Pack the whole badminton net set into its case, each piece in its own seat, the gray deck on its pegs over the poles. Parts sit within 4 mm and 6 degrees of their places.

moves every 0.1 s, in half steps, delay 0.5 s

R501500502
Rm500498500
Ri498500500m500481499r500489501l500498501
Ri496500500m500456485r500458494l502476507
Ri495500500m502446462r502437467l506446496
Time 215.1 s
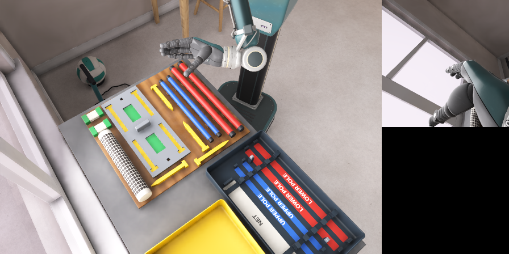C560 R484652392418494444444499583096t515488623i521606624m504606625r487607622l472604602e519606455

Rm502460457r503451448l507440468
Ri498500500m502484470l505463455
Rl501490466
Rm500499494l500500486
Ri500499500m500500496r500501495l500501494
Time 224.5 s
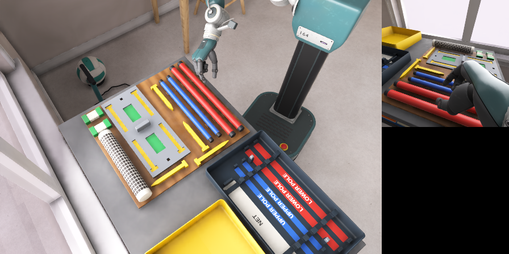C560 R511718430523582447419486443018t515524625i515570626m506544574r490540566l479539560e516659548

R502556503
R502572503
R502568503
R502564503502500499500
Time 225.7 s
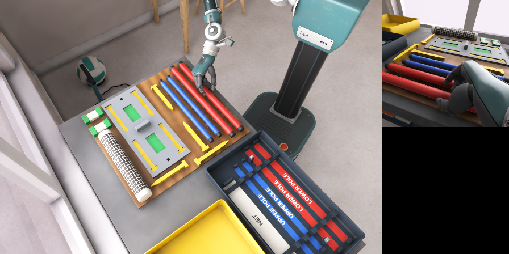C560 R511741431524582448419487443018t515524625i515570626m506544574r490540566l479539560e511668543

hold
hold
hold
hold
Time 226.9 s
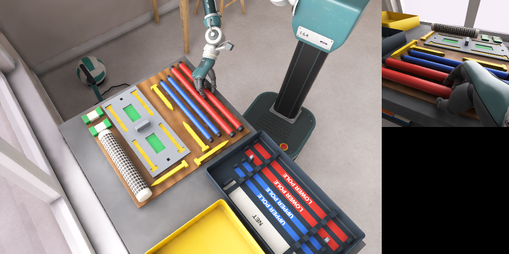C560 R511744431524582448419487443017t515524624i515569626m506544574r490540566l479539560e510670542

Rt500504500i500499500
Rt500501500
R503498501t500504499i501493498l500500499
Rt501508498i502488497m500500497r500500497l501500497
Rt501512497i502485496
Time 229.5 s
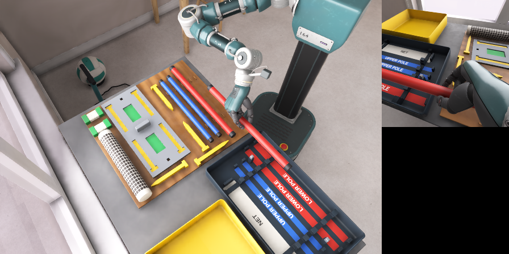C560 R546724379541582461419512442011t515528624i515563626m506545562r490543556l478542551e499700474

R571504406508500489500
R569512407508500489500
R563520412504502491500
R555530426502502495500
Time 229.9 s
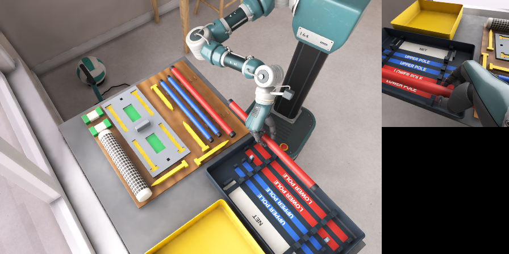C560 R562725360548581467421523443011t515528624i515563626m506545562r490543556l478542551e509701449

R537536452501500497500
R519534473
R504522491
R502510499e500500500
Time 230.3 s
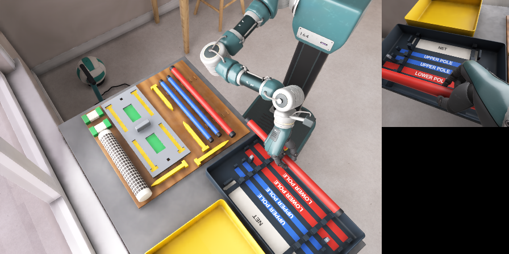C560 R576727341554579471423533445011t515528624i515563626m506545562r490543556l478542551e524701432

hold
R501500502
hold
hold
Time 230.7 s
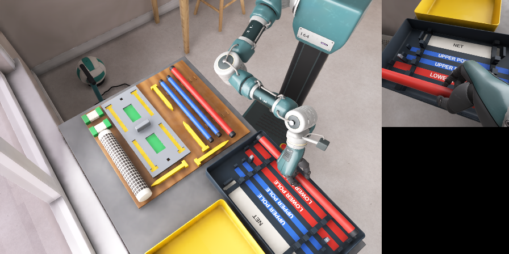C560 R583733331556578472424535445011t515528624i515563626m506545562r490543556l478542551e531703427

R501498502
hold
R499498503
hold
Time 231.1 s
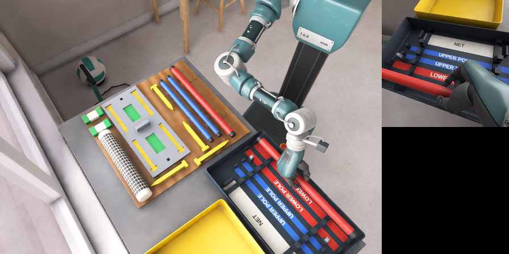C560 R583734332556578472424535445011t515528624i515563626m506545562r490543556l478542551e530703427

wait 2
R500508500
R499518498500502500500
R500526500
R502526499
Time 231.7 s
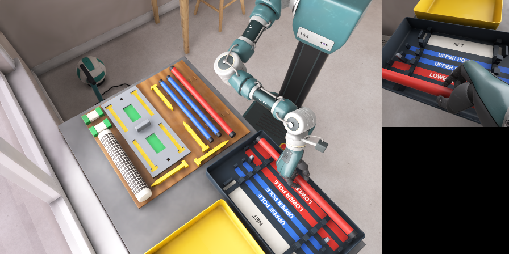C560 R583734332556578472424535445011t515528624i515563626m506545562r490543556l478542551e530703427

R501526502
R501524502
R501520502t503513496
R500514500
hold
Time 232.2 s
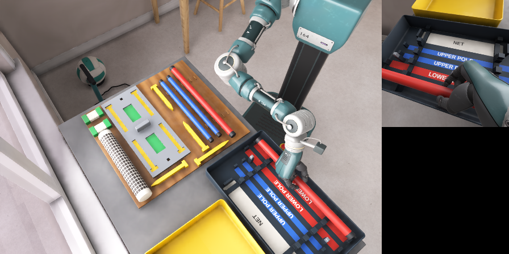C560 R583738331556578471423535446011t515528624i515563626m506545562r490543556l478542551e531705428

hold
hold
R503500501t501510497i501491497
R503502501t500503499i500497499
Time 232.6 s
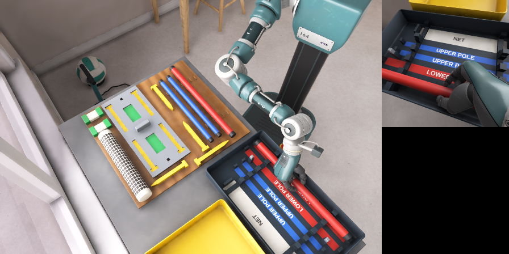C560 R583743331556578471423535446011t516528624i515563626m506545562r490543556l478542551e531708429

R501500502t500499500i500501500
R501496502t500499500i500501500
R501482502t500498500i500502500
R500464504t500498500i500502500
R489442517501500502500t500496500i500504500m500500501e478470501
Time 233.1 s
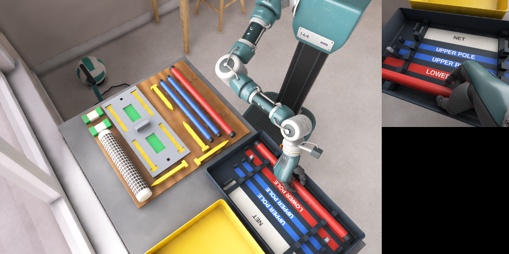C560 R583744331556578471423535446011t516528624i515563626m506545562r490543556l478542551e532708429

R475430532499500503500t500498500i500504500m500499505r500499502l500499501e461466512
R455432555497500506500m500498507r500498506l501498505e444476536
R441446574495500507500m500498508r500499505l501497505e433484556
R431462586493500508500m500500506r500499503l501498505
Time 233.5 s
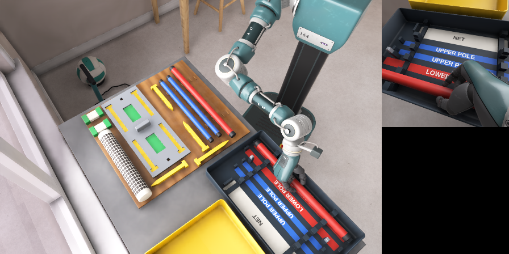C560 R583742331556578471423535446014t515526624i515565626m506545562r490543556l478542551e531707429

R428476588493500508500r500498503l500500503
R426488589494498510500r500498503l500500503
R426496589494498510500m500500502r500499503e441496599
R426498589492500511500e444492609
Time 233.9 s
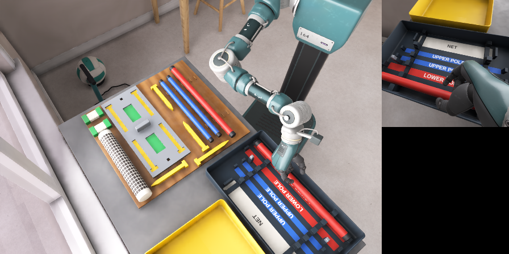C560 R576729339553579470422532446018t515524624i515570626m507543568r490541560l478540554e520701435

R426500589492500511500r500501501l500500501e451488614
R424500586494500510500r500501501
R420500583494498510500r500501501
R417500581494498510500
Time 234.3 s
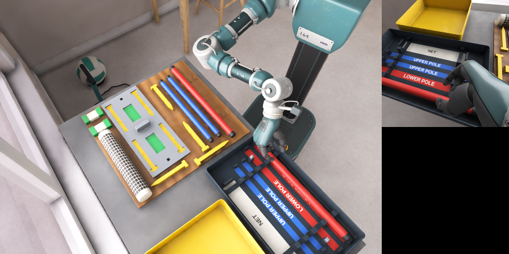C560 R560724357548581466421524444018t515524624i515570626m507543573r490539564l478539558e507701454

R417500581492500511500
R418500580492500511500e492460635
R420500583494500510500e502450636
R424502586494500510500e514446636
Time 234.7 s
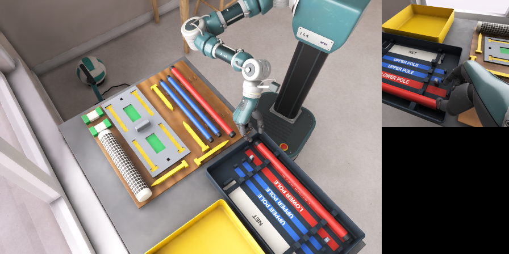C560 R544724375542582462419515443018t515524624i515570626m507543574r490540565l478539559e498699478

R430504592493500508500e527438636
R436508595493498508500
R442514598493500508500
R448526591495500507500
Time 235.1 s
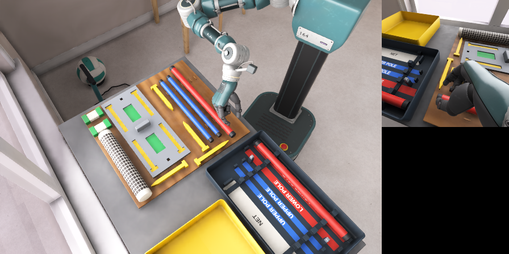C560 R526724392536583457419506442018t515524624i515570626m507543574r490540566l478539559e496691505

R455536580497500506500
R467542552
R483542528
R496530509
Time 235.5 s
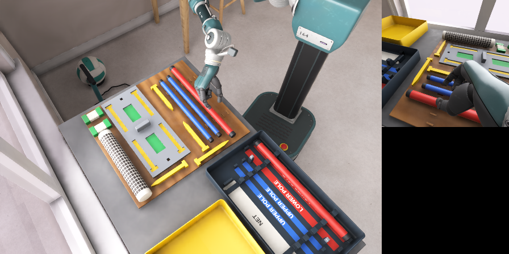C560 R511726410532583454419498442018t515524624i515570626m507543574r490540566l478539559e503678531

R499514503
hold
hold
hold
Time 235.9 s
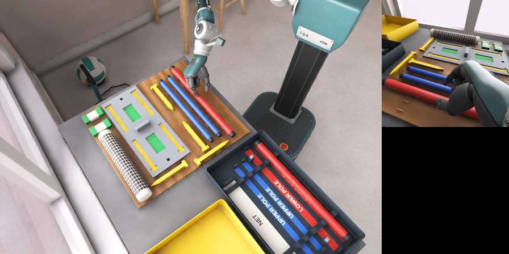C560 R503733424529583452419494442018t515524624i515570626m507543574r490540566l478539559e509670541

hold
hold
R504498500
hold
hold
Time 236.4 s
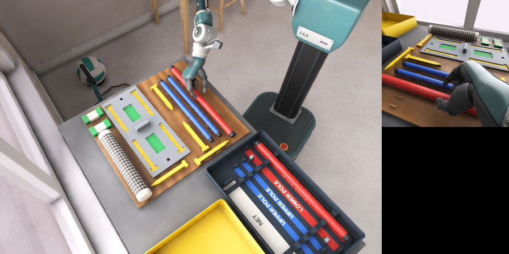C560 R502736425529583452419494442018t515524624i515570626m507543574r490540566l478539559e509670540

R502500499
hold
R502502499
R504514500
R504526500
R504532500
R503530501
R503524501
R502516499
R502508499
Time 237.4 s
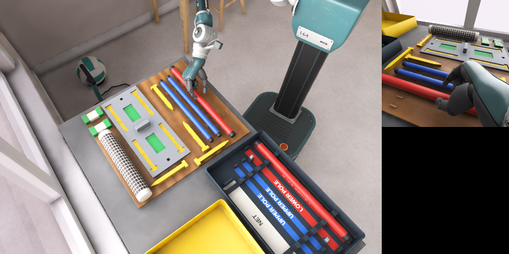C560 R503738425528583452419494442018t515524624i515570626m507543574r490540566l478539559e508671540

hold
R503500501
hold
Rt500502501i500496500
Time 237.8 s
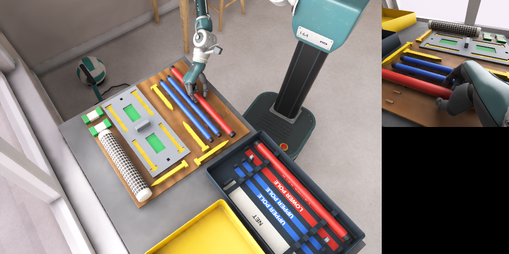C560 R503743425529583452419494442018t515524624i515570626m507543574r490540566l478539559e507674538

Rt500504501i500494500
Rt500504500i500494500
Rt500506500i500494500
Rt500506500i500499500
Rt500501499i501496499
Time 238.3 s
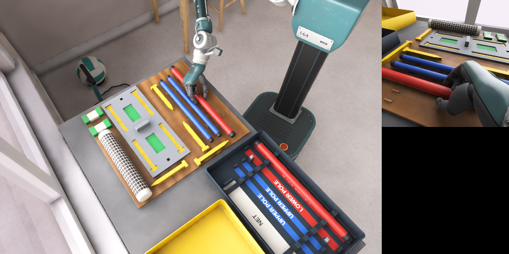C560 R502744425529583452419494442017t515524624i515569626m507543574r490540566l478539559e507674538

Rt500505498i501491497m500500499r500500499l501500499
R503500501t501510497i502486496m500500497r500500497l501500497
R504496503t501513496i502485495
R504482503i502486496m500500497r500500497l501500497
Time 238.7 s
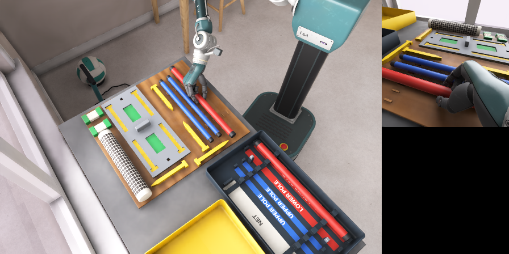C560 R502744425529583452419494442011t515528625i515565626m507543574r490540566l478539559e507674538

R504462495m500500497r500500497
R510440481m500500497r500500497l500500498
R519428464500500500500m500500497r500500497l500500498
R533432440503500496500
